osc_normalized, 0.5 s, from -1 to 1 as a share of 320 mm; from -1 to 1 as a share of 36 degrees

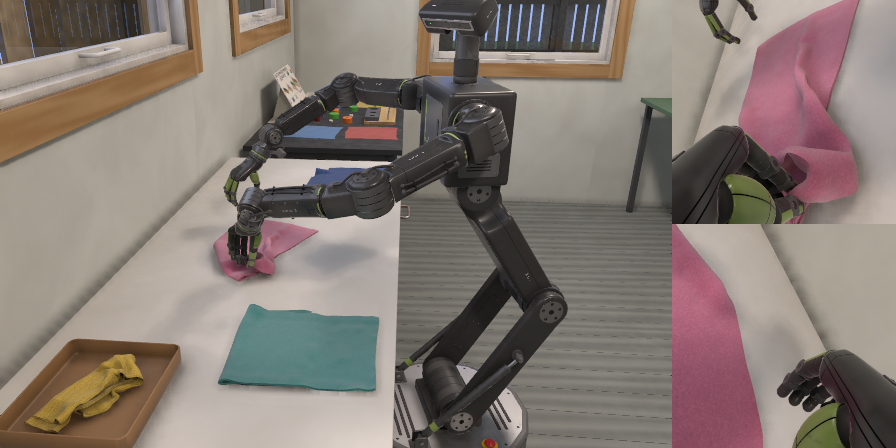R 622 -312 877, 3 -4 -100, 90 44 1, 54, tips 15 12 124, 21 81 126, 4 81 125, -13 82 122, -28 84 109. L 600 93 850, 10 2 -99, -17 99 0, 0, tips 19 -39 125, 21 -54 127, 4 -47 125, -13 -47 122, -28 -49 110. Base. Camera 536 1527 1534, -10 -92 -38, -99 11 0

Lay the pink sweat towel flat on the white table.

[0.000, 0.000, 0.000, 0.000, 0.000, 0.000, -0.13, 0.000, 0.000, 0.000, 0.000, 0.000, 0.000, 0.000, 0.000, 0.000, 0.000, 0.000, 0.000, 0.000, 0.000, 0.000, -0.005, -0.004, 0.012, 0.000, 0.000, 0.000, -0.15, -0.020, 0.223, 0.062, 0.007, -0.151, 0.032, -0.005, -0.133, 0.019, 0.000, -0.105, -0.001, -0.002, -0.097, 0.002, 0.000, 0.000, 0.000]
